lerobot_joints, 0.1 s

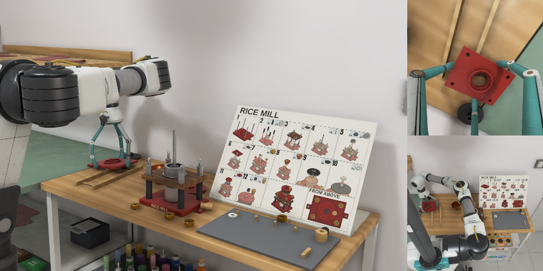R joints 96 -3 -101 56 -85 86 154, 586 139 22, 1 -8 -100, 10 99 -8, 120, tips 0 -64 200, 60 32 200, -60 32 200. Torso joints 322. Base. Camera -531 -906 471, 83 50 -22, 52 -85 2
{"j1.pos": 95.8, "j2.pos": -2.6, "j3.pos": -101.1, "j4.pos": 56.0, "j5.pos": -84.6, "j6.pos": 85.8, "j7.pos": 153.6, "grip.pos": 69, "thumb_x.pos": 0.0, "thumb_y.pos": -63.8, "thumb_z.pos": 199.8, "index_x.pos": 59.8, "index_y.pos": 32.1, "index_z.pos": 199.5, "middle_x.pos": -59.5, "middle_y.pos": 32.4, "middle_z.pos": 199.8, "t1.pos": 322.3, "forward.pos": 0.0, "left.pos": 0.0, "turn_left.pos": 0.0}

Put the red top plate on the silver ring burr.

{"j1.pos": 95.8, "j2.pos": -2.6, "j3.pos": -101.1, "j4.pos": 56.0, "j5.pos": -84.6, "j6.pos": 85.8, "j7.pos": 153.7, "grip.pos": 60, "thumb_x.pos": 0.0, "thumb_y.pos": -49.7, "thumb_z.pos": 199.8, "index_x.pos": 29.5, "index_y.pos": 21.0, "index_z.pos": 198.6, "middle_x.pos": -28.6, "middle_y.pos": 21.1, "middle_z.pos": 198.8, "t1.pos": 322.3, "forward.pos": 0.0, "left.pos": 0.0, "turn_left.pos": 0.0}
